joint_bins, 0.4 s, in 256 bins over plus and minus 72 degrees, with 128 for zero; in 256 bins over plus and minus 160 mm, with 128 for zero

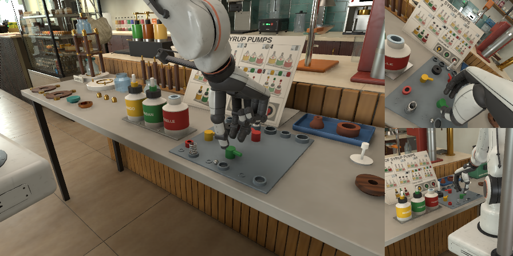R joints 45 20 119 58 28 -103, 517 -318 58, 0 0 -100, 99 -11 0, 33, tips 21 39 176, 34 94 178, 9 94 178, -14 57 94, -30 56 85. Torso joints 478. Base. Camera 19 -576 338, 73 55 -41, 59 -81 -4

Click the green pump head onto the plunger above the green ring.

128 133 129 140 126 115 61 128 128 128 128 128 128 128 128 128 128 128 128 128 128 128 128 128 128 128
